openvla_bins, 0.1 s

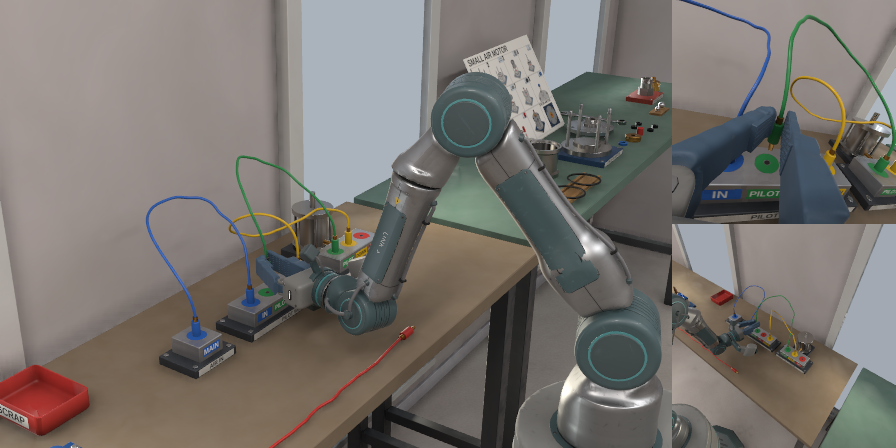R -121 68 1653, -69 -29 66, 72 -27 64, 12. Camera 1664, 0 -92 -39

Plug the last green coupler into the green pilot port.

129 132 129 128 128 128 19
